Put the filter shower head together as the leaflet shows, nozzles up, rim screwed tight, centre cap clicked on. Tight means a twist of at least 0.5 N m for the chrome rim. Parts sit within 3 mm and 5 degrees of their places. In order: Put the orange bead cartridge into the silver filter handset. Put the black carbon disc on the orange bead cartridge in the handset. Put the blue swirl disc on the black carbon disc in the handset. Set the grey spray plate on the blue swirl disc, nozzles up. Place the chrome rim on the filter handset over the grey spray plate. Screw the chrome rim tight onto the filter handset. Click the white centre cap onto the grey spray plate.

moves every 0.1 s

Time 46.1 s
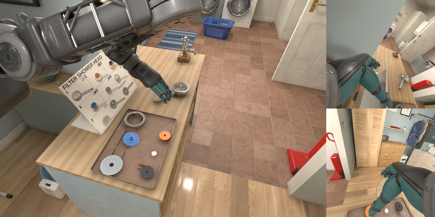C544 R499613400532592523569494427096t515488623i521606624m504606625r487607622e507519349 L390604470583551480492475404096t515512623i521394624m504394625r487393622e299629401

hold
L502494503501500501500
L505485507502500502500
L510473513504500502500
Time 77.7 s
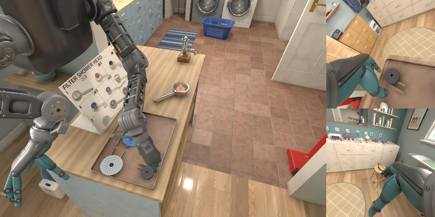C544 R423625310520592466421494438096t515488623i521606624m504606625r487607622e371531307 L490677358506598519442488580038t515490625i515417625m507456574r490460566e470619460

L500512498e502496495
L500504500500500500500
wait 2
L500500500t500504500i500495500
L499501498
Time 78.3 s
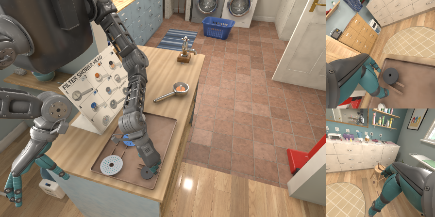C544 R423625310520592466422494438096t515488623i521606624m504606625r487607622e371531307 L490679358506598519441488580038t515490625i515417625m507456574r490460566e470618459

L498501496t500504500e502495496
L497501496e504493495
L497501496e503494495
L496502496e502495495
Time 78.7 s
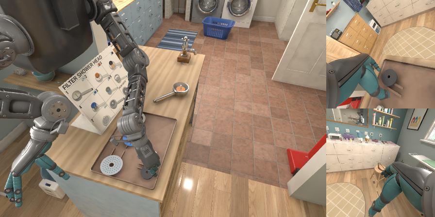C544 R423625310520592466422494438096t515488623i521606624m504606625r487607622e371531307 L489680356506598519441488580045t515494625i515412625m507456574r490460566e471616457

L497502496e502495495
L498502497e502495495
L497502497500499499500e502495495
L497503497e501495495
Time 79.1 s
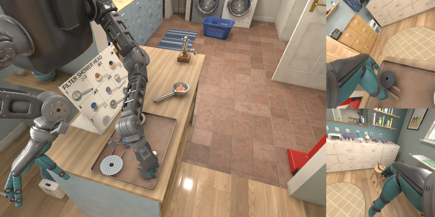C544 R423625310520592466421494438096t515488623i521606624m504606625r487607622e371531307 L488681355507598520441488580045t515495625i515412625m507456574r490460566e472613455

L498504497e501496496
L499504498e501496496
L499504499e501496497
L499505499
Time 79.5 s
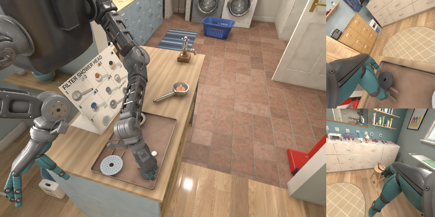C544 R423625310520592466422494438096t515488623i521606624m504606625r487607622e371531307 L486683354507598520441488580045t515495625i515412625m507456574r490460566e472612453

L500505499
L499505500
L500505500
L500506500
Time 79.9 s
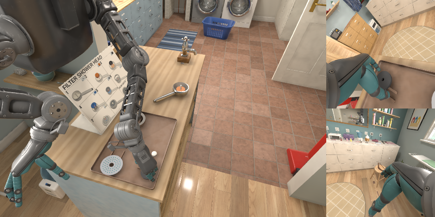C544 R423625310520592466422494438096t515488623i521606624m504606625r487607622e371531307 L486685353507598520441488580045t515495625i515412625m507456574r490460566e471612452

L500505500
L500500500
Li501498500
hold
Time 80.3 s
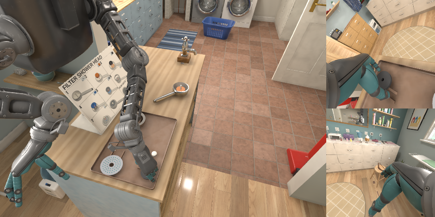C544 R423625310520592466422494438096t515488623i521606624m504606625r487607622e371531307 L487685353507598519441489580045t515495625i515412625m507456574r490460566e471612452

hold
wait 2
L498500501t500497500i500505500
L497500502
L497500501t500497500i500505500
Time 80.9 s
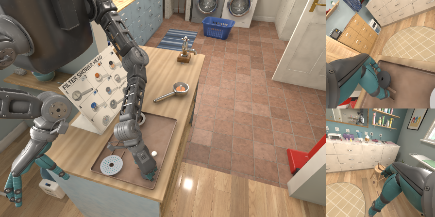C544 R423625310520592466422494438096t515488623i521606624m504606625r487607622e371531307 L486685354507598519441488580042t515493625i515416625m507456574r490460566e471612453

Lt500497500i500505500
L500500500t500497500i500505500
Lt500497500i500505500
Lt500497500i500505500
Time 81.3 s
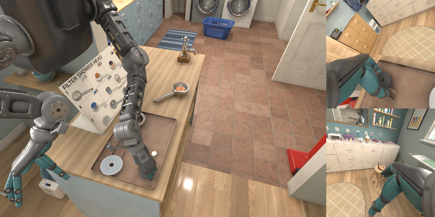C544 R423625310520592466422494438096t515488623i521606624m504606625r487607622e371531307 L486685354507598520441488580036t515490625i515421625m507456574r490460566e471612453

Lt500497500i500505500
Lt500499500i500502500
Lt501496500i501504500m500500498r500500498
Lm500500497r500500497
Lt500494499i500505499m500500497r500500497
Li500506499m500500497r500500497
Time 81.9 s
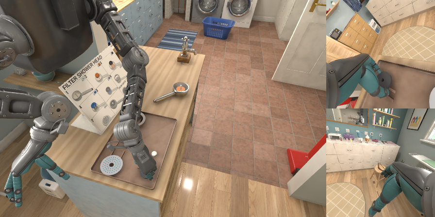C544 R423625310520592466422494438096t515488623i521606624m504606625r487607622e371531307 L486685354507598520441488580034t515489624i515423625m507456571r490460563e471612453

Lm500500497r500500497
L500498500m500500497r500499498
L500489501r500499498
L502479504
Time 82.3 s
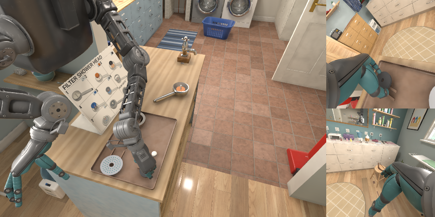C544 R423625310520592466422494438096t515488623i521606624m504606625r487607622e371531307 L486682354507598519441488580034t515489624i515424625m507456567r490459560e472612453

L507473516499501500500e523496522
L512473531499503501500e533495537
L517482544499504501500e533497548
L518492548498504501500e526500554
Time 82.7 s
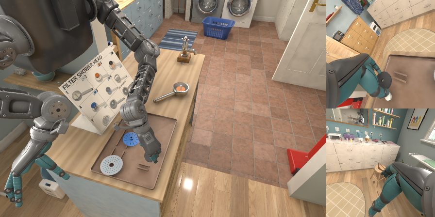C544 R423625310520592466422494438096t515488623i521606624m504606625r487607622e371531307 L491673368507598517444490582034t515489624i515424625m507456567r490459560e484611468

L518498550498503502500e520500555
L518499550498503502500e516498555
L519499550498504502500e513495555
L518499550499504501500e510492554
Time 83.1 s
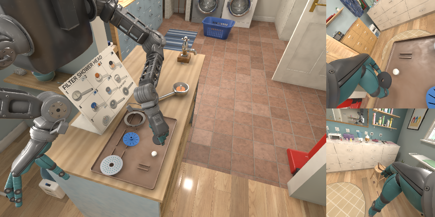C544 R423625310520592466422495438096t515488623i521606624m504606625r487607622e371531307 L499672390506599513449492586034t515489624i515424625m507456567r490459560e491610492

L519498550499504501500
L518498549498504502500
L519499549498503502500
L518499550498503501500
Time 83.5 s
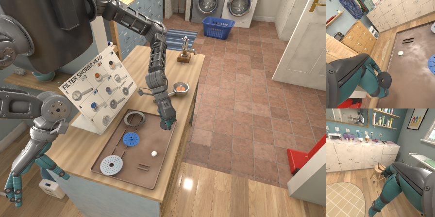C544 R423625310520592466422495438096t515488623i521606624m504606625r487607622e371531307 L507671411505599510454493589034t515489624i515424625m507456567r490459560e493605515

L518499550498504501500e496479548
L518499550498504502500
L519498549498504502500
L518498549498504501500
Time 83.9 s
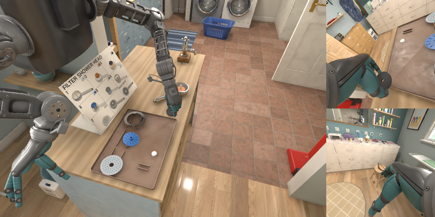C544 R423625310520592466422494438096t515488623i521606624m504606625r487607622e371531307 L515671433504600506460496591034t515489624i515424625m507456567r490459560e490596535

L518498549498504501500
L519499550499503501500
L519499550499503501500
L518499550498504502500
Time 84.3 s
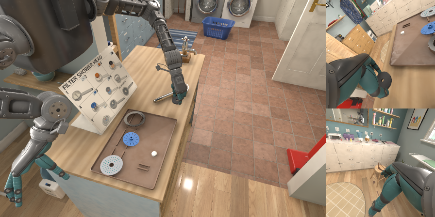C544 R423625310520592466422494438096t515488623i521606624m504606625r487607622e371531307 L523670454503600504465497594034t515489624i515424625m507456567r490459560e484586550

L518498550498504502500
L518498549498504501500
L516499545498504501500
L515499540498503501500
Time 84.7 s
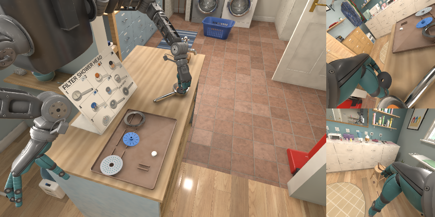C544 R423625310520592466422494438096t515488623i521606624m504606625r487607622e371531307 L530670472501600501469500595034t515489624i515424625m507456567r490459560e477578559

L512499531499502501500
L508499522499502501500
L503500511
hold
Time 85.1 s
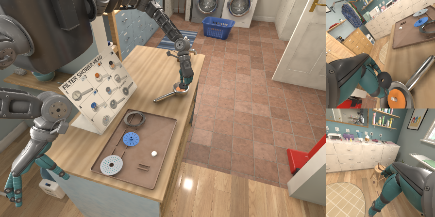C544 R423625310520592466422494438096t515488623i521606624m504606625r487607622e371531307 L533669482500600499472501596034t515489624i515424625m507456567r490459560e474577562

L500500500
hold
L500500501
L498501507
L496503515
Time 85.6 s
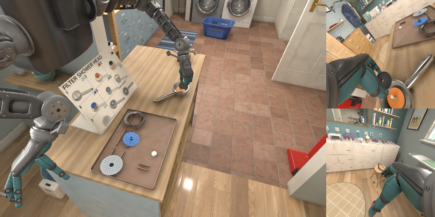C544 R423625310520592466422494438096t515488623i521606624m504606625r487607622e371531307 L533670484500600499472501596034t515489624i515424625m507456567r490459560e474576562

L494507523
L493509526
L495509518
L498508507
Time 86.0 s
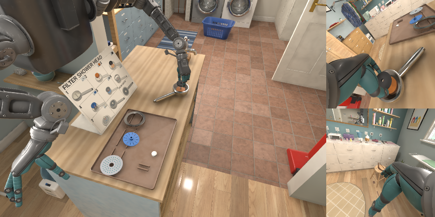C544 R423625310520592466422494438096t515488623i521606624m504606625r487607622e371531307 L531673493500600499472501596034t515489624i515424625m507456567r490459560e470575565

L500505500
L500502499
L500500500501500500500
hold
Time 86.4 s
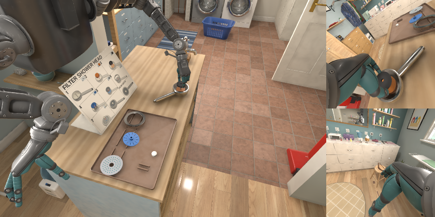C544 R423625310520592466422494438096t515488623i521606624m504606625r487607622e371531307 L531674493500600499472500596034t515489624i515424625m507456567r490459560e470575565

hold
hold
L500502500
L500504500
L500505500
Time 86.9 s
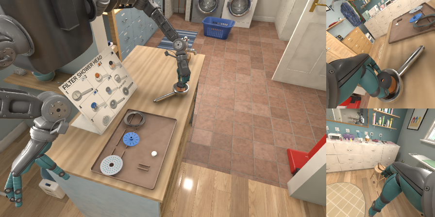C544 R423625310520592466422494438096t515488623i521606624m504606625r487607622e371531307 L531675493500600500472500596034t515489624i515424625m507456567r490459560e471576564

L500505500
L500505500
L499505500
L499505500
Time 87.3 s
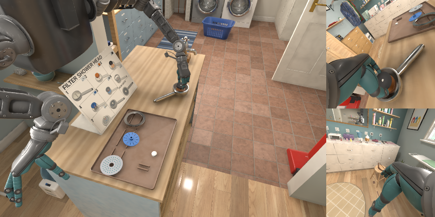C544 R423625310520592466422494438096t515488623i521606624m504606625r487607622e371531307 L530677493500600500472500596034t515489624i515424625m507456567r490459560e471577564

L500505499e503500498
L500505499e504501497
L501504500e502501498
L500505501
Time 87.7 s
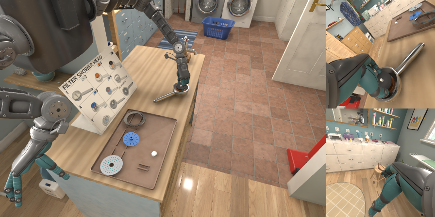C544 R423625310520592466422494438096t515488623i521606624m504606625r487607622e371531307 L530679493500600500472500596034t515489624i515424625m507456567r490459560e472577563

L500504500
hold
L500501500
hold
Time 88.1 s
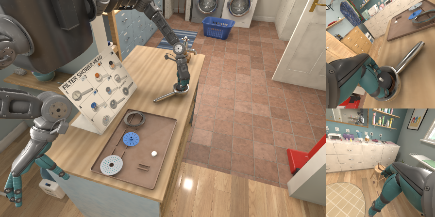C544 R423625310520592466422494438096t515488623i521606624m504606625r487607622e371531307 L530680493500600500472500596034t515489624i515424625m507456567r490459560e472578563

hold
L500499500t500496500i500504499
L500498500t500499500i500501500
L500495500t500501500i500499500
L500493500t500503500i500497500
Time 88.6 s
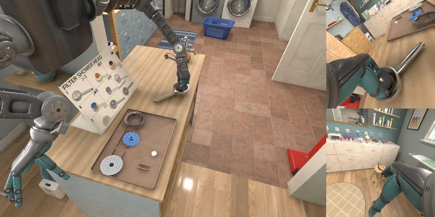C544 R423625310520592466422494438096t515488623i521606624m504606625r487607622e371531307 L530679493500600500472500596036t515490624i515422625m507456567r490459560e472577563

L500487500t500504500i500496500
L499482499i500497500
L494478490499499503500t500499500i500496500m500500503r500501503
L488478479498498506500m500500505r500501505
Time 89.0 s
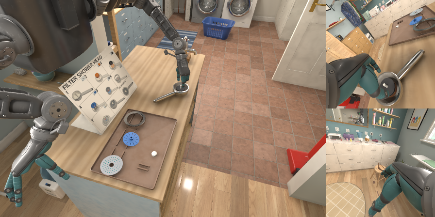C544 R423625310520592466422494438096t515488623i521606624m504606625r487607622e371531307 L528671490497600499471500596040t514492624i515418625m507456569r490459561e471574565

L482486468497498509500t500497500m500500505r500501505
L477496460497497511500m500500504
L473501456497497512500r500500502
L473502456496497512500
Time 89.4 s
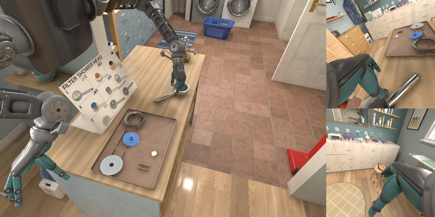C544 R423625310520592466421494438096t515488623i521606624m504606625r487607622e371531307 L518669472481598494467499594039t514490624i515417625m507456574r490460566e474576562

L474503456496496513500e515513485
L474503456497496513500e517511483
L474502456497496512500
L474503456496497512500
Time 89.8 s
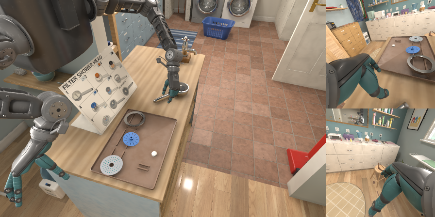C544 R423625310520592466421494438096t515488623i521606624m504606625r487607622e371531307 L505670453464592488462497592039t514490624i515417625m507456574r490460566e481582555

L473504456496497513500
L474503456496496513500
L474503457496496512500e513516476
L473503457496496512500e513516473
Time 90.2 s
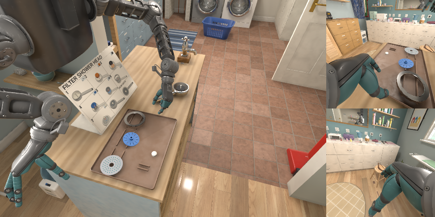C544 R423625310520592466421494438096t515488623i521606624m504606625r487607622e371531307 L493671434447583481458494591039t514490624i515417625m507456574r490460566e486590545

L474502456496496512500
L473503457497497512500
L474504457497497512500
L474504457496496512500
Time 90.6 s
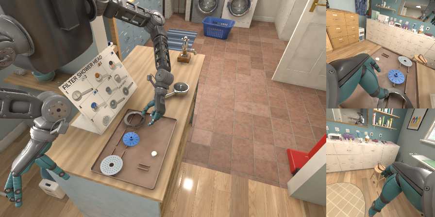C544 R423625310520592466421494438096t515488623i521606624m504606625r487607622e371531307 L481672415434571474455490589039t514490624i515417625m507456574r490460566e490598532

L476506461496496511500e502520471
L478510467497497510500
L486514478498498508500
L492515488499498506500
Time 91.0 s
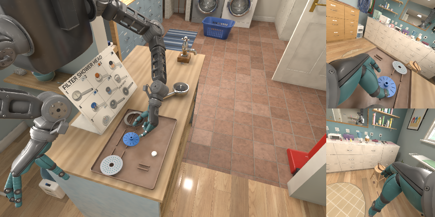C544 R423625310520592466421494438096t515488623i521606624m504606625r487607622e371531307 L473676402426560469453487587038t514490624i515417625m507456574r490460566e489607521

L498510496
hold
hold
hold
L499500500t500494500i500506500
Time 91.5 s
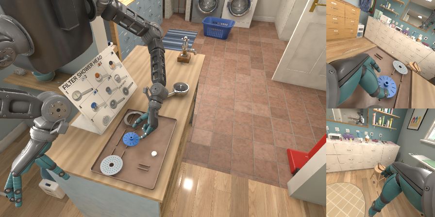C544 R423625310520592466422494438096t515488623i521606624m504606625r487607622e371531307 L472677402425559468453487587038t514490624i515417625m507456574r490460566e488610520

L498501499499500500500t500488500i500512500
L496502498t500488500i500512500
L495502498t501498500i501502500
L495501498t501497500i501504500m500500497r500500497
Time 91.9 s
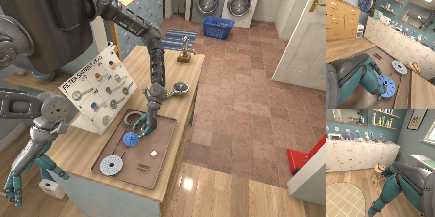C544 R423625310520592466422494438096t515488623i521606624m504606625r487607622e371531307 L471678401425558468453487587022t515479624i515428625m507456574r490460566e487611520

L495501498t500498500i500502500m499500500r499500500
L495501498r500500501
L496502498t500497499i500504499m500500501r500500501
L496502498t500501500i499500500m500500501r500500501
